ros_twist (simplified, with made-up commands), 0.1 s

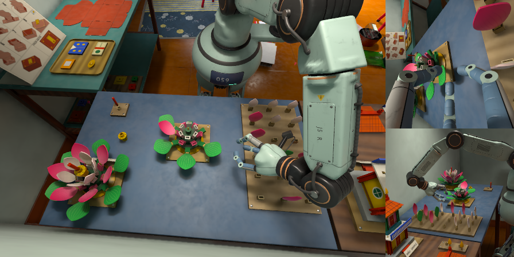R 430 35 101, -58 -55 -60, 53 30 -79, 31, tips 0 -24 146, 21 12 147, -20 12 146. Base. Camera 687 -99 652, -50 -5 -86, -7 100 -1

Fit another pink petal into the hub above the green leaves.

twist: {linear: {x: -0.094, y: 0.059, z: 0.058}, angular: {x: 0.20, y: -0.63, z: -0.32}}
gripper: {position: 0.031}
thumb: {thumb_x: 0.000, thumb_y: 0.000, thumb_z: 0.000}
index: {index_x: 0.000, index_y: 0.000, index_z: 0.000}
middle: {middle_x: 0.000, middle_y: 0.000, middle_z: 0.000}
cmd_vel: {linear: {x: 0.000, y: 0.000}, angular: {z: 0.00}}
